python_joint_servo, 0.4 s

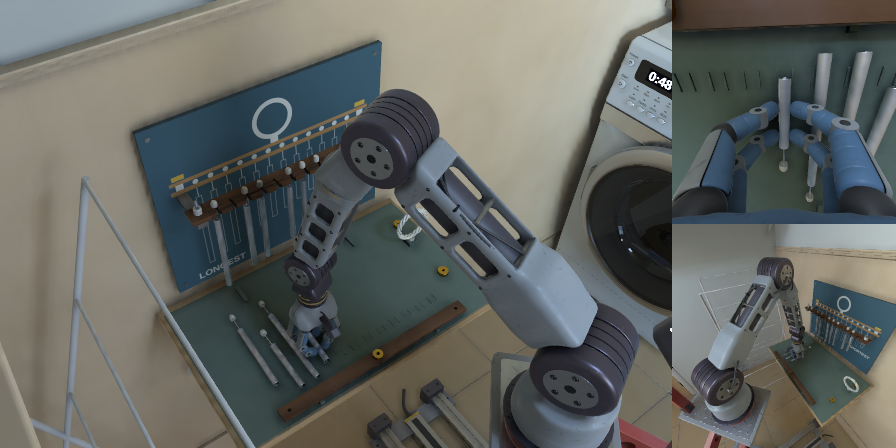R joints 22 47 116 0 17 -67, 710 -181 15, 0 0 -100, 70 71 0, 11, tips 19 -13 146, 18 14 146, -18 13 146, -18 -14 147. Torso joints 459. Base. Camera 505 582 1165, 14 -69 -71, -98 -19 -1
arm.servo_j([0.380, 0.824, 2.023, -0.008, 0.289, -1.161])
arm.gripper.move(0.011)
arm.move_thumb(0.019, -0.013, 0.146)
arm.move_index(0.018, 0.014, 0.146)
arm.move_middle(-0.018, 0.013, 0.146)
arm.move_ring(-0.018, -0.014, 0.147)
torso.move(0.459)
base.move(0.000, 0.000, 0.000)

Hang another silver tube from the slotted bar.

arm.servo_j([0.379, 0.832, 2.025, -0.005, 0.277, -1.164])
arm.gripper.move(0.000)
arm.move_thumb(0.019, -0.007, 0.144)
arm.move_index(0.018, 0.005, 0.143)
arm.move_middle(-0.018, 0.004, 0.143)
arm.move_ring(-0.018, -0.005, 0.143)
